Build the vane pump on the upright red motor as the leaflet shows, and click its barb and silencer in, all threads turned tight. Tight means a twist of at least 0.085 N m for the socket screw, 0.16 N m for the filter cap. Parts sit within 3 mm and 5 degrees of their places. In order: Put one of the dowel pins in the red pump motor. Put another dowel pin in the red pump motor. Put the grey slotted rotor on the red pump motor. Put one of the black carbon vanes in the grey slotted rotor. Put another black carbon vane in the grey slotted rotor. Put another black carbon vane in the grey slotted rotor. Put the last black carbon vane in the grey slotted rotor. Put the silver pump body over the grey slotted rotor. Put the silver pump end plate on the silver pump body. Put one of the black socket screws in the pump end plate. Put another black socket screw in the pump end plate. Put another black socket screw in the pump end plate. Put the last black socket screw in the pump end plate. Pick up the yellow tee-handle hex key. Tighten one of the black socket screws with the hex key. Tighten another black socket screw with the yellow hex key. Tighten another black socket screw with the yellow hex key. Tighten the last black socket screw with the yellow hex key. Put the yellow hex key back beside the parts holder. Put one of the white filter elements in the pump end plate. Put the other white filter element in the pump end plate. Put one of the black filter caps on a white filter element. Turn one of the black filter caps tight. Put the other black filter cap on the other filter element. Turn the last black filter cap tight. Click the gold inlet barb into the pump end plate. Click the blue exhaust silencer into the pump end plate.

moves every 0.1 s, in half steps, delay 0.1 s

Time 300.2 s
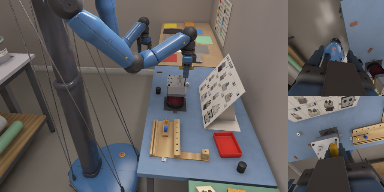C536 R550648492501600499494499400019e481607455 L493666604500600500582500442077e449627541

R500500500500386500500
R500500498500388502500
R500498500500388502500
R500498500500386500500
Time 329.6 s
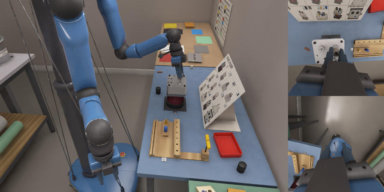C536 R462666348499600500406499465040e434627421 L545653499522597492466500406020e462625528

L498512500500498498500
L500512500
L500510500
L500508500
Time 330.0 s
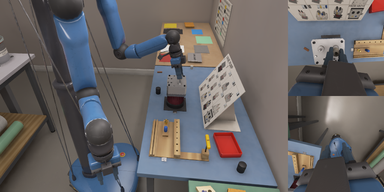C536 R462666348499600500406500465040e434627421 L545655499523597492467500406020e461626529

L500506500
L500504500
hold
hold
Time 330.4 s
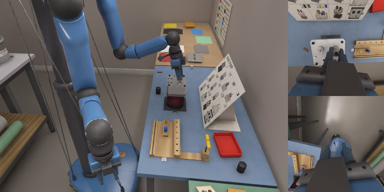C536 R462666348499600500406500465040e434627421 L545656499523597492467500406020e460626529

hold
L500510500
L500520500
L500516500
L500508500
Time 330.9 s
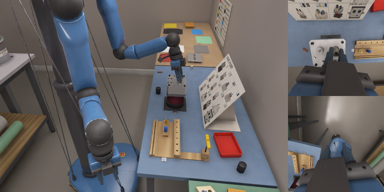C536 R462666348499600500406500465040e434627421 L545659499523597492467500406020e460626529

hold
hold
hold
L500500500500500500513
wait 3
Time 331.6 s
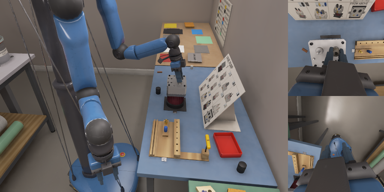C536 R462666348499600500406500465040e434627421 L545660499523597492467500406020e459626529

hold
hold
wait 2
R500482500495498497500 L498480500
R500460498491498496500 L498462500500500500507
